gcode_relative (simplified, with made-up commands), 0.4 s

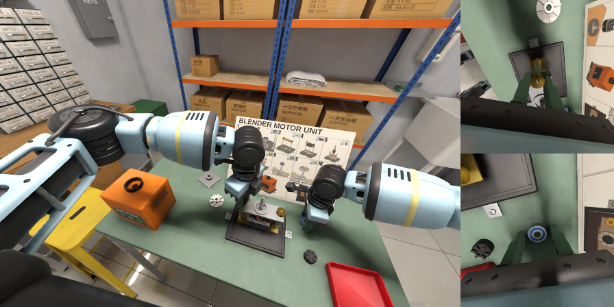R 497 -189 820, 0 -1 -100, 99 -10 0, 46. L 460 33 930, -1 0 -100, 86 -52 -1, 24. Base. Head 12 40. Camera 187 17 1344, 75 15 -64, 20 -98 0

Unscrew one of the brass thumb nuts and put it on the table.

T2 G91 G1 X-0.3 Y0.4 Z0.2 A-0.2 B-0.2 C22.2 S34.1
